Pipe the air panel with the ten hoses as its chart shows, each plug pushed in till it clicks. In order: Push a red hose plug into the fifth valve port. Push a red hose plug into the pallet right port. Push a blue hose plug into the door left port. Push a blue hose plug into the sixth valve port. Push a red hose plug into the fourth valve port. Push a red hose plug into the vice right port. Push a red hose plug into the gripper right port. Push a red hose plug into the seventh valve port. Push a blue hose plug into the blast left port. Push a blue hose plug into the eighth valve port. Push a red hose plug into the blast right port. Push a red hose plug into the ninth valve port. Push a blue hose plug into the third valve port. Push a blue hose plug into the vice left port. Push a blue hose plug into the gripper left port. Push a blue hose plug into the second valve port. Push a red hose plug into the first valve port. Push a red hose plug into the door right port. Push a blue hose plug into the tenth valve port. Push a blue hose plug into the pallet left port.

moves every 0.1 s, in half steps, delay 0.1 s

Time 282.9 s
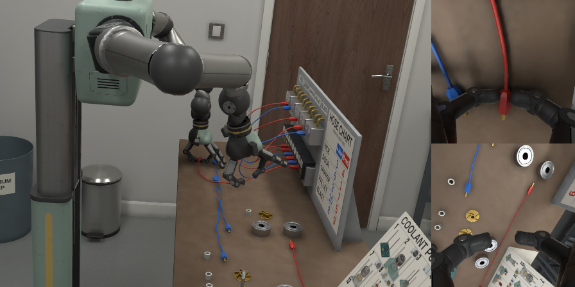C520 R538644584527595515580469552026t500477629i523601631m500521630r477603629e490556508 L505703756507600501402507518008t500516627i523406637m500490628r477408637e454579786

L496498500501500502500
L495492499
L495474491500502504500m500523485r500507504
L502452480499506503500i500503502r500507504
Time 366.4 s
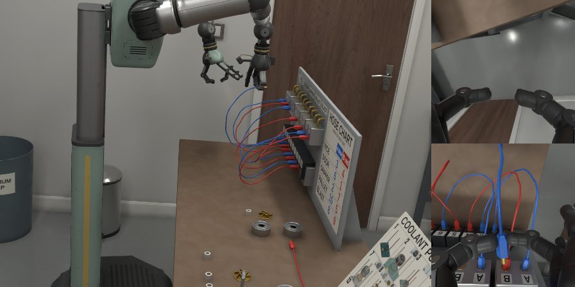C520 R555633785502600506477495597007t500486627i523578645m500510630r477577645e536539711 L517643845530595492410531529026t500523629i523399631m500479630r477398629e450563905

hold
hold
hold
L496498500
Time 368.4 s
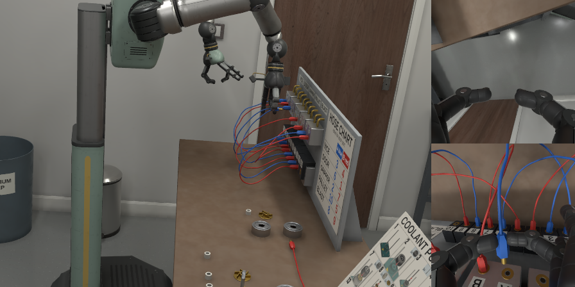C520 R571647754503597474494526596007t500486627i523578645m500510630r477577645e536539717 L517644845530595492409531529026t500523629i523399631m500479630r477398629e449563906

R516518495t500514492m500476482
R504508495
hold
hold
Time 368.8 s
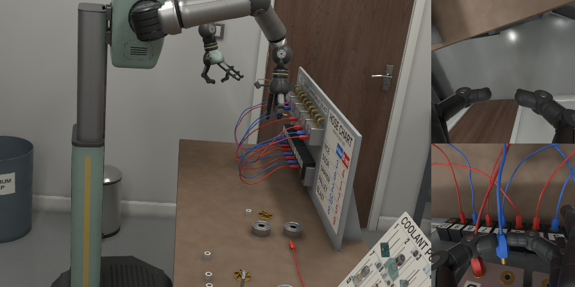C520 R573650754503597474493526596007t500486627i523578645m500510630r477577645e537542717 L517643845530595492409531529026t500523629i523399631m500479630r477398629e449563906

hold
R508498502501500497500
R517496506
R521496504501498497500
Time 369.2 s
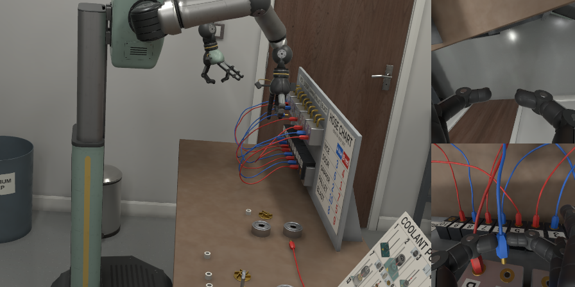C520 R575650755504597475494526596007t500486627i523578645m500510630r477577645e537542719 L517643845530595492409531529026t500523629i523399631m500479630r477398629e449563906

R519496500
R515496498
R513498499
R512502497
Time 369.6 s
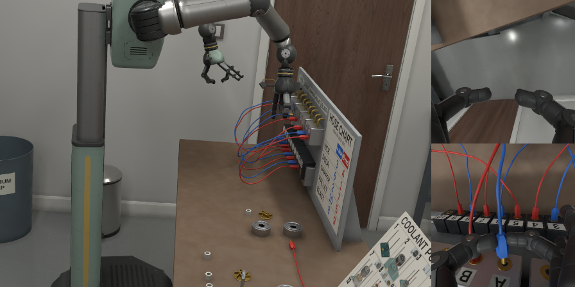C520 R580649755505597475493526596007t500486627i523578645m500510630r477577645e536543720 L517643845530595492409531529026t500523629i523399631m500479630r477398629e449563906

R510506497
R509506495
R509504495
R508500498
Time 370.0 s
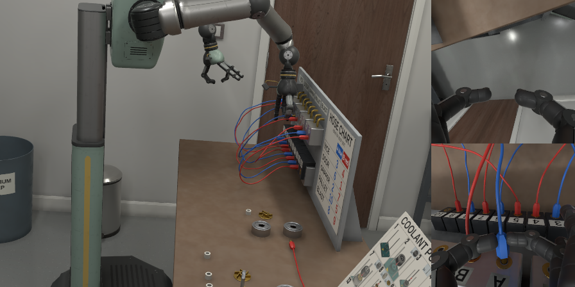C520 R582651755505597475493526596007t500486627i523578645m500510630r477577645e537545721 L517643845530595492409531529026t500523629i523399631m500479630r477398629e449563906

R509496499
R510494501500496500500
R512496504500490500500
R509496504
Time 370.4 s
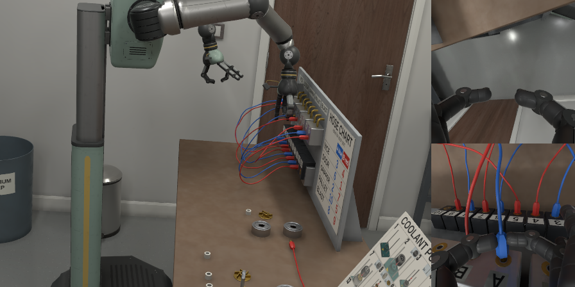C520 R583650756506597475490526596007t500485627i523578645m500510630r477577645e536545723 L517643845530595492409531529026t500523629i523399631m500479630r477398629e449563906

R504496502
hold
hold
hold
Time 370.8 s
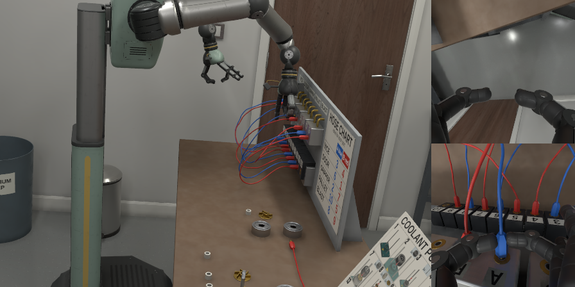C520 R583650756506597475489526596007t500485627i523578645m500510630r477577645e536544723 L517643845530595492410531529026t500523629i523399631m500479630r477398629e449563906

R509498507502490496500
R513496511501482495500
R516496511
R518498510501494497500
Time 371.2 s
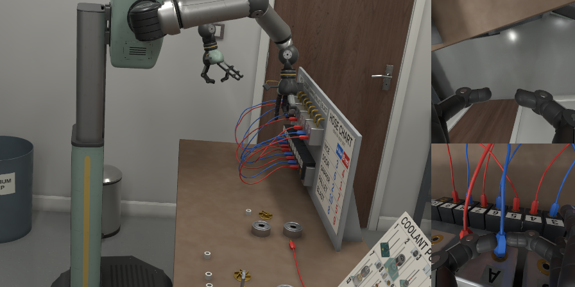C520 R583650756510596475483526595007t500485627i523578645m500510630r477577645e536544723 L516643845530595492410531529026t500523629i523399631m500479630r477398629e449563906

R520498509
R521498508e501514506
R521498508
R521496508
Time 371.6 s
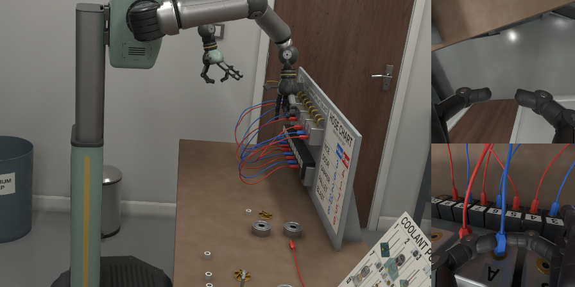C520 R584650756511596475483526595007t500485627i523578645m500510630r477577645e537546723 L516643845530595492410531529026t500523629i523399631m500479630r477398629e449563905

hold
R522496510
hold
hold
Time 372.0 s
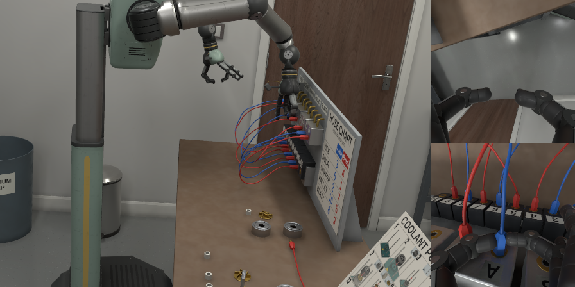C520 R585650756511596475482526595007t500485627i523578645m500509630r477577645e537545723 L516643845530595492410531529026t500523629i523399631m500479630r477398629e449563905

hold
R514496508
R511496507
R505498504
R499498503t500512493m500481487
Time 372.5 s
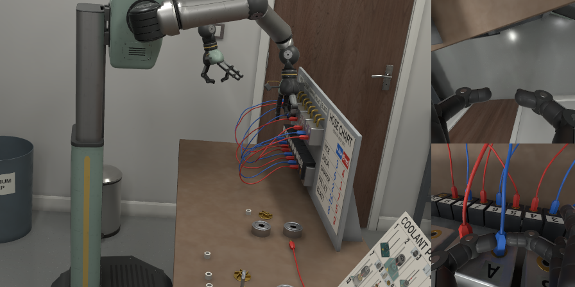C520 R585650756511596475482526595007t500485627i523578645m500510630r477577645e537545722 L516643845530595492409531529026t500523629i523399631m500479630r477398629e449563906

R499498503t500504498m500493496
R498498504t500499500m500499500
R495498503m500501500
R492496502
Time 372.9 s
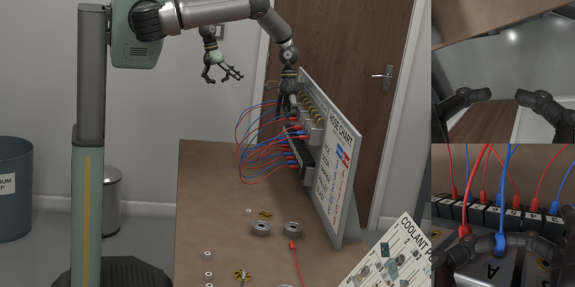C520 R585650756511596476482526595010t500482628i523578645m500510630r477577645e537544721 L517643845530595492409531529026t500523629i523399631m500479630r477398629e449563906

R478490502t500500499m500501500
R460482503t500500499
R443466506t500496500i500503499m500505500r500503499
R436452506500502500500t500494500i500514493m500510500r500513493
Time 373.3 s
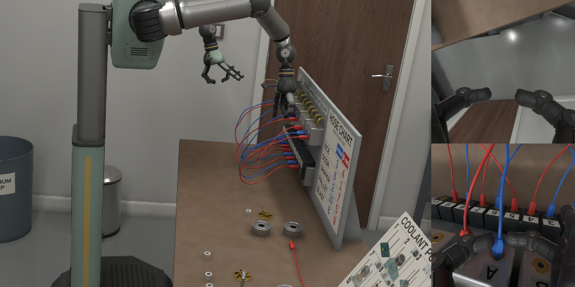C520 R579647757511596476482526595012t500481628i523578645m500511630r477577645e536540718 L517643846530595492409531529026t500523629i523399631m500479630r477398629e449563906

R436446501504508500500t500495501i500517490r500516491
R443450490508514498500t500498501i500515490r500519488e487454463
R454472469514526496500i500509493r500514490e488460442
R460494452523540496500r500509493e494484408
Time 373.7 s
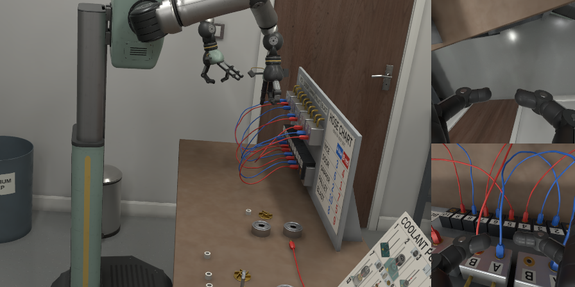C520 R566636757512597479490522597026t500477628i523593637m500520630r477596635e534531708 L517643846530595492409531529026t500523629i523399631m500479630r477398629e449563906

R464508440527548495500
R467512436526548494500r500503497
R468514435526548494500i500504497e486538375
R467514436528550493500e475542373
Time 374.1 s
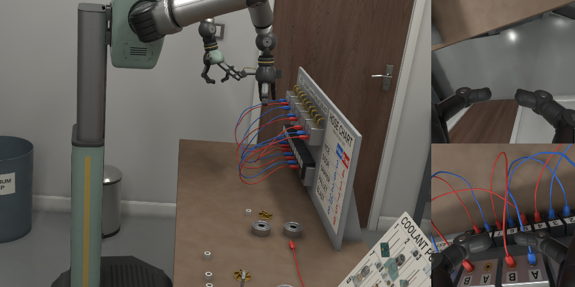C520 R559638745512599494525503597026t500477629i523597635m500521630r477601631e531535681 L517643845530595492409531529026t500523629i523399631m500479630r477398629e449563906

R465514437528550493500i500504497r500503497e462538378
R466514439526548494500i500504496e453538386
R467514441526548494500e444542391
R469512444525546492500i500503497e439542401
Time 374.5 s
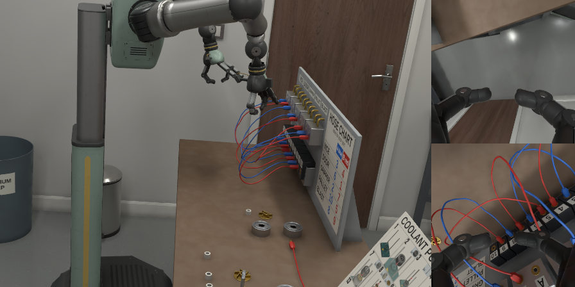C520 R552642731518598510559481578026t500477629i523600632m500521630r477600632e521544655 L517643845530595492409531529026t500523629i523399631m500479630r477398629e449563906

R475510454520536495500i500503498e446536425
R482506469514524496500
R491504485508514498500i500503497
R495500496
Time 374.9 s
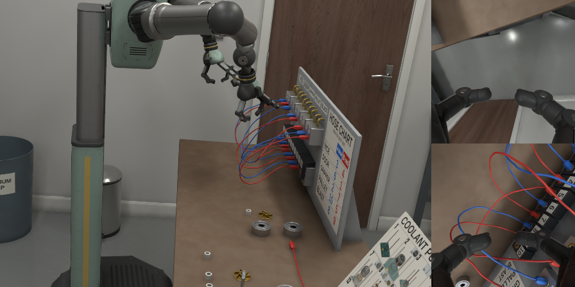C520 R548644722526595518575469558026t500477629i523601630m500521630r477600632e511550642 L517643845530595492409531529026t500523629i523399631m500479630r477398629e449563906

hold
R498498501
hold
hold
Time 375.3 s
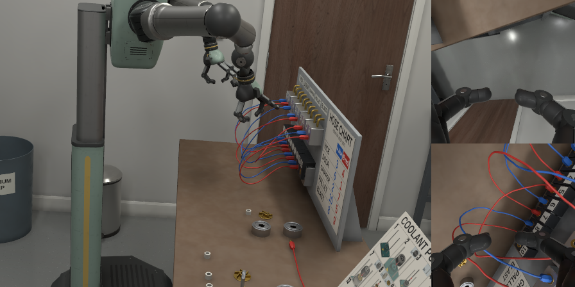C520 R548644722526595518576469557026t500477629i523603629m500521630r477600631e511550642 L517643845530595492409531529026t500523629i523399631m500479630r477398629e449563906

hold
hold
R498498501
R499498503
hold
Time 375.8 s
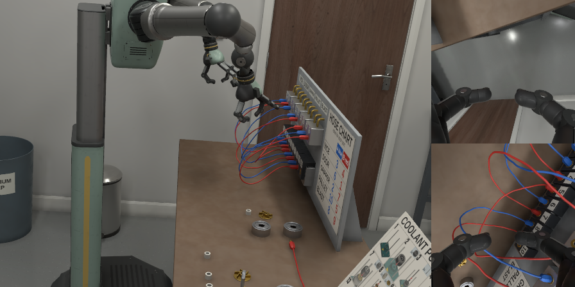C520 R548644722526595518576469557026t500477629i523603629m500521630r477600631e511550642 L517643845530595492409531529026t500523629i523399631m500479630r477398629e449563906

hold
hold
B500499500
B499494499
B499487498
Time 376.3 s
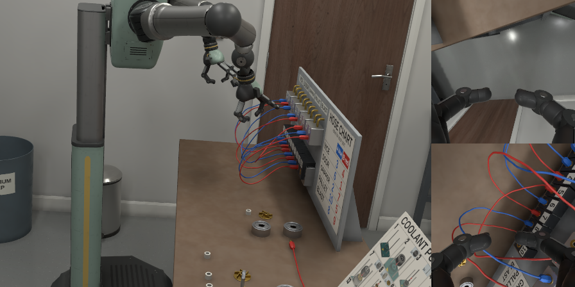C520 R548644722526595518576469557026t500477629i523603629m500521630r477600631e511550641 L517643845530595492409531529026t500523629i523399631m500479630r477398629e449563905

R497500495 B498480497
B498474496
B497468495
B497462494
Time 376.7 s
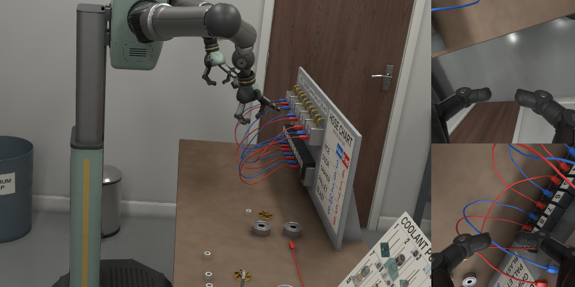C520 R548644712526595517576469556026t500477629i523603629m500521630r477600631e511550629 L519643835530595492410531530026t500523629i523399631m500479630r477398629e453563893

B496457493
B496452493
B495447492
B494443491
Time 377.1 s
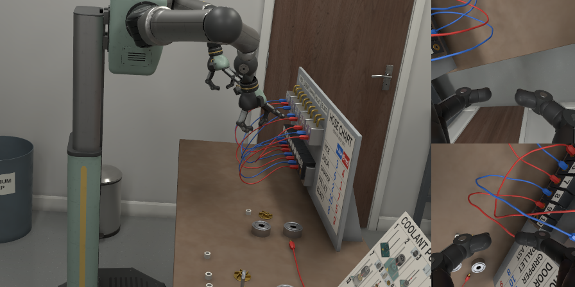C520 R550644689526595517578469555026t500477629i523603629m500521630r477600631e511550607 L523643813529595491410531532026t500523629i523399631m500479630r477398629e458563872

B494439490
B494436489
B494434489
B494431489
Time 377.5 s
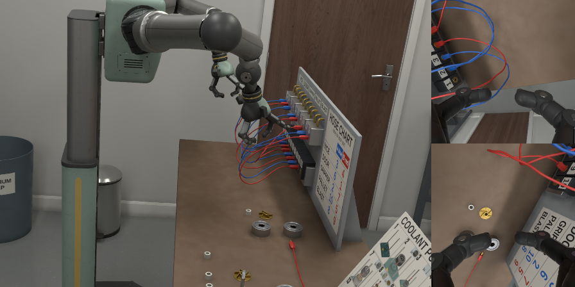C520 R551644658527595516579469552026t500477629i523603629m500521630r477600631e509550575 L528643782529595490412531535026t500523629i523399631m500479630r477398629e465563842

B494432489
B493431489
B493430489
B494432489
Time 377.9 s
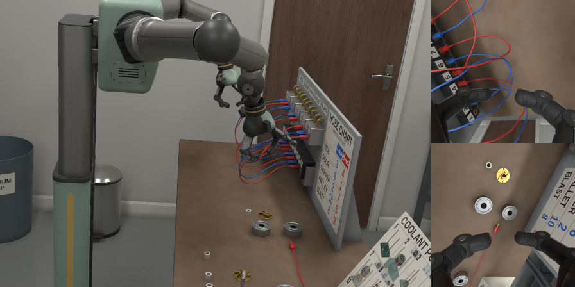C520 R551644623527595515581469550026t500477629i523603629m500521630r477600631e506550542 L532643748529595489413531538026t500523629i523399631m500479630r477398629e471563811

B494432489
B494435490
B494438490
B494441491
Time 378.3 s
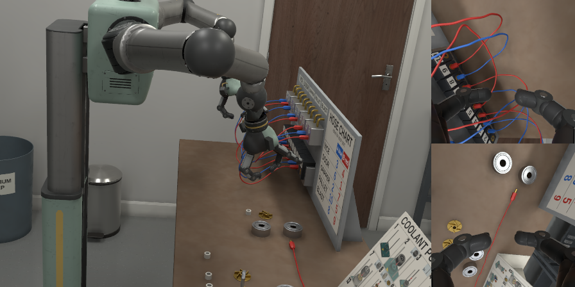C520 R550644589528595514583469547026t500477629i523603629m500521630r477600631e502550510 L535643714528595489414531541026t500523629i523399631m500479630r477398629e476563780

B495445492
B495449492
B496454492
B496459493
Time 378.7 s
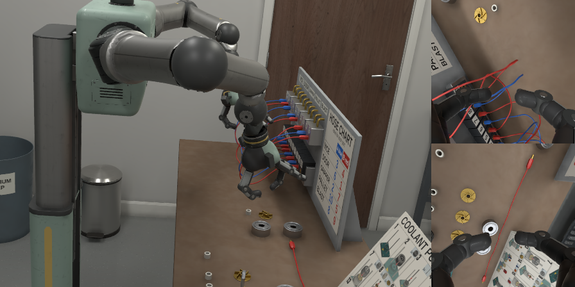C520 R548644562528595514584468545026t500477629i523603629m500521630r477600631e499550486 L536643688528595488415531543026t500523629i523399631m500479630r477398629e479563756

B497464494
B498471496
B498477497
B498484497
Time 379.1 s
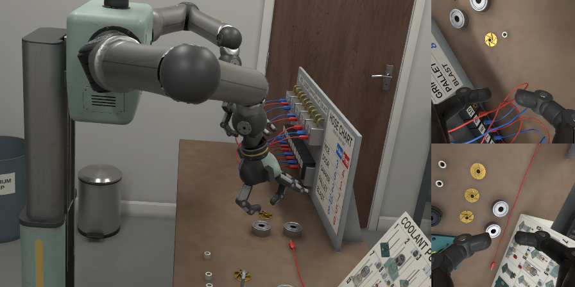C520 R547644545529595513584468543026t500477629i523603629m500521630r477600631e497550471 L537643671528595488416531545026t500523629i523399631m500479630r477398629e481563741

B499490498
hold
hold
L498500501
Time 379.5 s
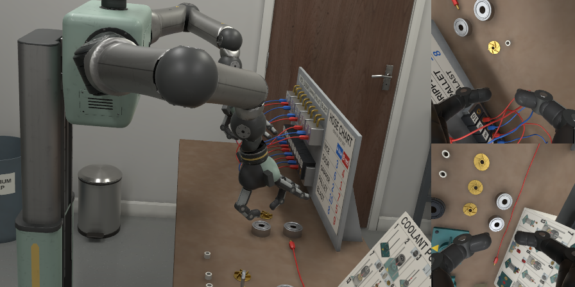C520 R546644541529595513585469543026t500477629i523603629m500521630r477600631e496550469 L537643667528595487416531545026t500523629i523399631m500479630r477398629e481563739

R499502505499504503500 L500502493501498502500
R501506509499510505500 L503508477501496506500
R510516520495520515500 L512522446504490514500
R514526531493532523500 L522536415506482522500e635482410
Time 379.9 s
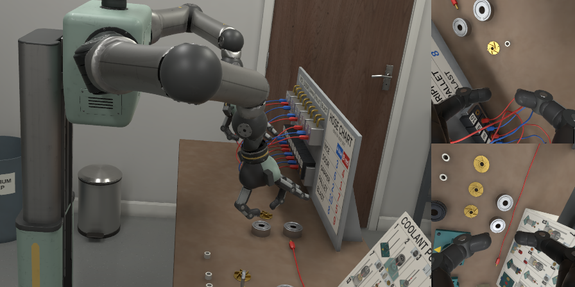C520 R546645543526596511588472538026t500477629i523603629m500521630r477600631e503548474 L538645664525596489414527543026t500523629i523399631m500479630r477398629e491563733

R519532540490540527500 L529546396508478530500e651480378
R519530540492538526500 L530548391508476533500e633482360
R510520532495528519500 L525550385508476533500e613492346
R500510516496518512500 L523546386508478530500e591502344
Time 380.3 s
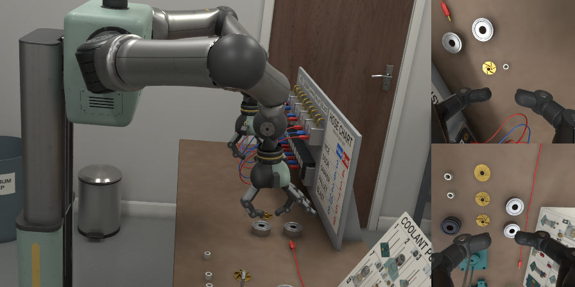C520 R551652552508600500599492514026t500477629i523603629m500521630r477600631e519547491 L545656642503600497404504528026t500523629i523399631m500479630r477398629e521559703

R497502507 L522546384508478530500e571522341
R495500503500502500500 L526550387507476528500e550542342
R497500499 L525554397506478526500
R500498500 L524556411506484522500
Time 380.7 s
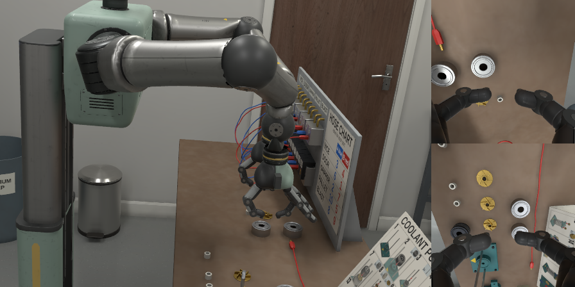C520 R550653553504600498600496508026t500477629i523603629m500521630r477600631e521547494 L550667617480598502403480510026t500523629i523399631m500479630r477398629e532567669

L517558434503490512500
L511554456500494504500
L506544478
L502530487
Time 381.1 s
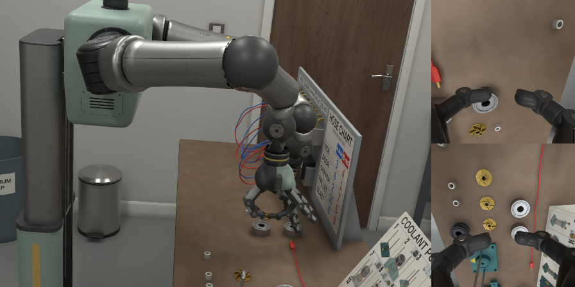C520 R551653553504600499600496508026t500477629i523603629m500521630r477600631e521547493 L554679603470595503405470502026t500523629i523399631m500479630r477398629e532577650

L500514496
hold
hold
hold
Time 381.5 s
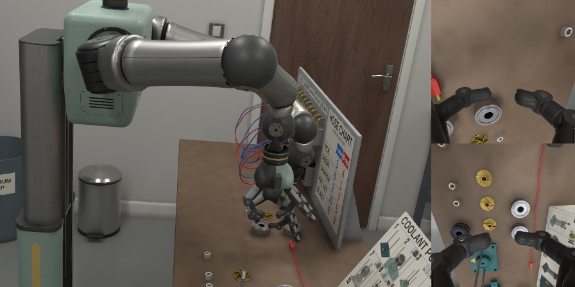C520 R551653553505600499600496508026t500477629i523603629m500521630r477600631e521547493 L554682601471596503404471502026t500523629i523399631m500479630r477398629e531579649

hold
hold
L498498504
hold
L496498505
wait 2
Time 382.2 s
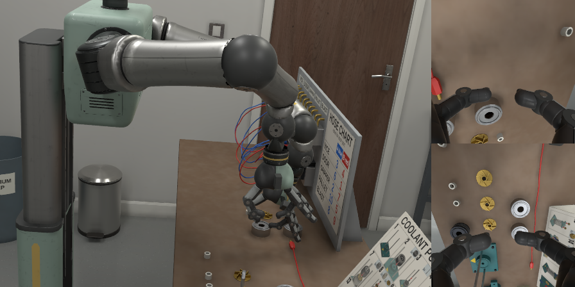C520 R551653553505600499600496508026t500477629i523603629m500521630r477600631e521547493 L554682602471596503404471502026t500523629i523399631m500479630r477398629e531579649

L498500501
L503508501500498500500
L507520500500496500500
L513530499500492500500
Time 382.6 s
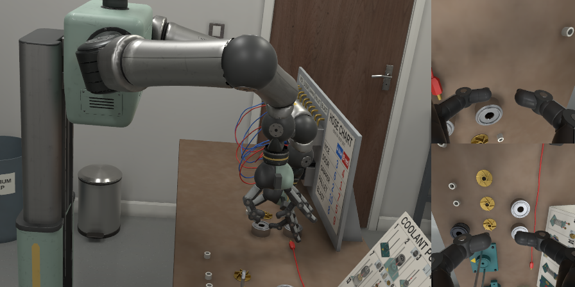C520 R550653553505600499600496508026t500477629i523603629m500521630r477600631e521547493 L555684602471596502404471501026t500523629i523399631m500479630r477398629e531581647

L515536498500492500500
L510536501500494500500
L503528501
L498520501
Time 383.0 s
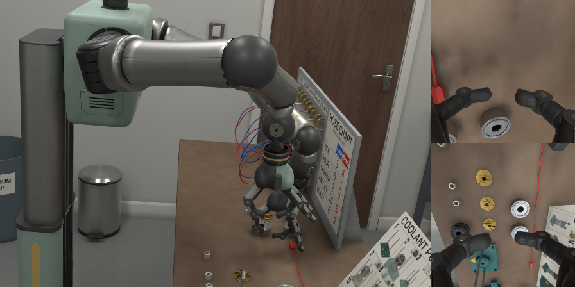C520 R551653553505600499600496508026t500477629i523603629m500521630r477600631e521547493 L558692601470595501405470496026t500523629i523399631m500479630r477398629e528587641

L492514502
L479508503
L466502502
L456498501i500499499
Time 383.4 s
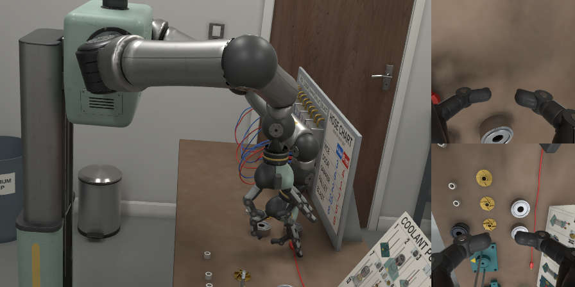C520 R551653553505600499600496508026t500477629i523603629m500521630r477600631e521547493 L556695601471596501404471496026t500523629i523398630m500479630r477398629e529588644

L450498502i500499499
L454498502
L465498500i500498498
L479500501
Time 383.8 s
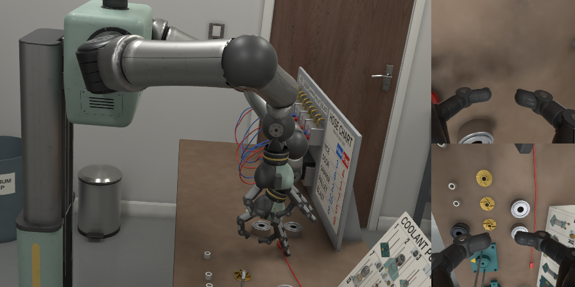C520 R550653553505600499600496508026t500477629i523603629m500521630r477600631e521547493 L546695601471596501404471497026t500523629i523399630m500479630r477398629e530588651

L492500502i500497497
Li500498498
hold
Li500498498
L497498502i500497497
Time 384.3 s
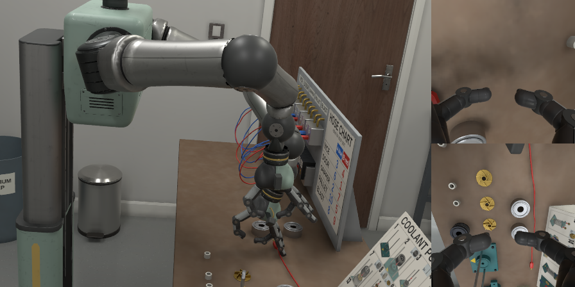C520 R551653553505600499600496508026t500477629i523603629m500521630r477600631e521547493 L545695600471596501404471497026t500523629i523398630m500479630r477398629e530588652

L498494501
L501486502
L508474502500500496500
L520466507498500489500i500498498
L545478513499500479500
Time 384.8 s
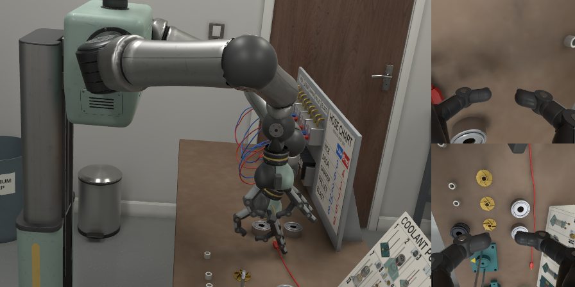C520 R551653553505600499600496508026t500477629i523603629m500521630r477600631e521547493 L547691601473596501404473497026t500523629i523398630m500479630r477398629e531585654

L568496520501500467500
L572508520501500462500
L565512519500500465500
L542508512500500477500
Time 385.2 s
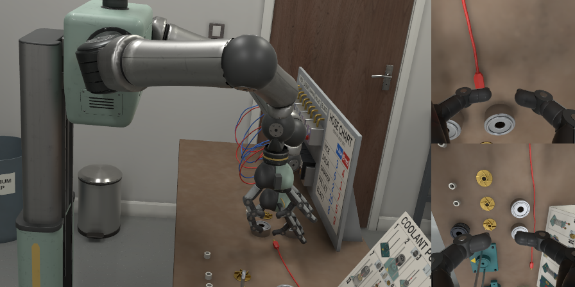C520 R551653553505600499600496508026t500477629i523603629m500521630r477600631e521547493 L562691604496600501400496497026t500523629i523398630m500479630r477398629e531583659

L517502506500500488500e497514507
L505500504
hold
hold
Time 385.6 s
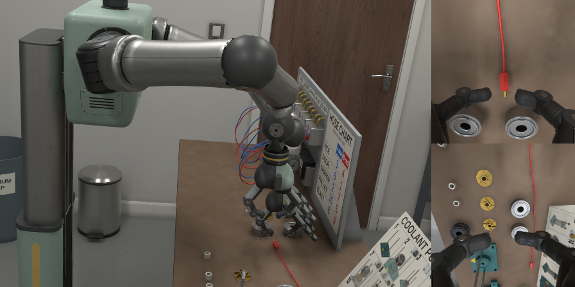C520 R550653553505600499600496508026t500477629i523603629m500521630r477600631e521547493 L566692605504600501400504497026t500523629i523398630m500479630r477398629e531585660

hold
L498504501500498500500
L498512501500494500500
L497522499500488500500
L497528499500484500500
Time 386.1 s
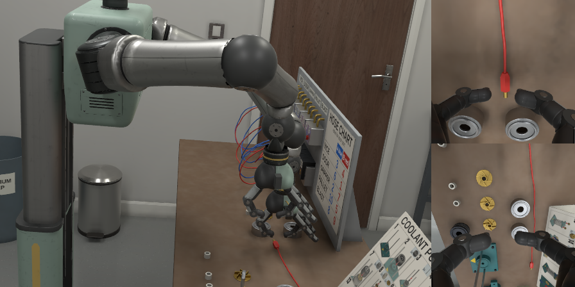C520 R551653553505600499600496508026t500477629i523603629m500521630r477600631e521547493 L567694605504600502400504494026t500523629i523398630m500479630r477398629e530587659

L497530499500484500500
L500528500500490500500
L498526501501494497500
L497524502
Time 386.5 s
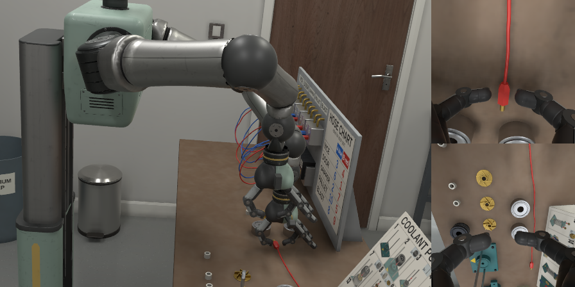C520 R551653553505600499600496508026t500477629i523603629m500521630r477600631e521547493 L567701605504600502401504484026t500523629i523398630m500479630r477398629e529592656

L497516502500500500500t500497500i500499499m500503500
L499510503t500496501m500505500
L499506503t500497502
Lm500504501
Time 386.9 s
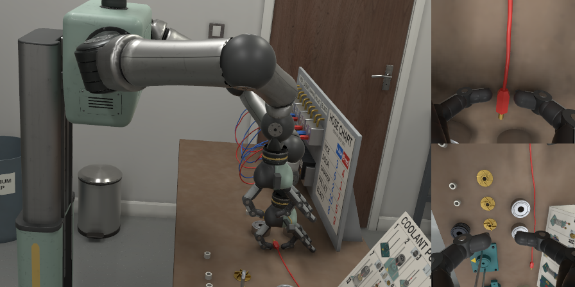C520 R550653553505600499600495508026t500477629i523603629m500521630r477600631e521547493 L566702605504600502401504483021t500520627i523399631m500482630r477398629e528593655

L500504504t500498502m500504501
Lm500504501
L498504504t500497501m500504500
L498502504t500497501m500505500
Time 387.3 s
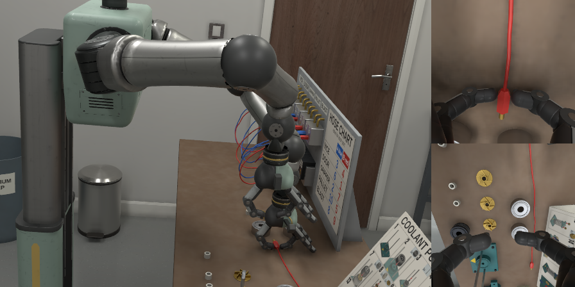C520 R550653553505600499600496508026t500477629i523603629m500521630r477600631e521547493 L567702605504600502401504483014t500518628i523399631m500486630r477398629e528593655

Lt500499500m500504498r500500501
Lt500493496i500501501m500514491r500503503
Lt500487492i500504503m500522484r500506505
Lt500485491i500507505m500524482r500506505
